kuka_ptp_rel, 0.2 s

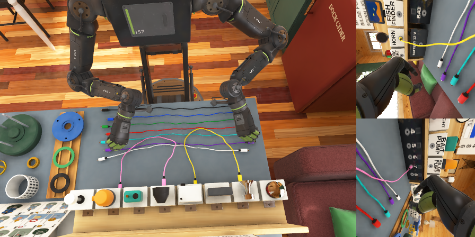R joints 24 26 -54 117 -26 -102 18, 448 -204 107, 18 -71 -68, 98 19 6, 12, tips 15 28 124, 15 66 126, 7 43 74, -10 40 66, -21 39 59. L joints 10 56 -34 123 -6 -77 21, 448 374 112, 22 69 -69, -96 26 -5, 12, tips 15 -27 124, 15 -66 125, 6 -43 74, -10 -40 66, -21 -39 60. Torso joints 454. Base. Camera 706 96 988, -37 -2 -93, 5 100 -4

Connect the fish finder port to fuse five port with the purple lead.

R: PTP_REL {A1 -2.18, A2 0.84, A3 1.64, A4 -4.14, A5 -1.44, A6 1.64, A7 4.38}
R: GRIP(11.9)
L: PTP_REL {A1 -0.17, A2 -5.10, A3 -0.99, A4 -5.11, A5 -5.26, A6 -2.84, A7 3.18}
L: GRIP(12.3)
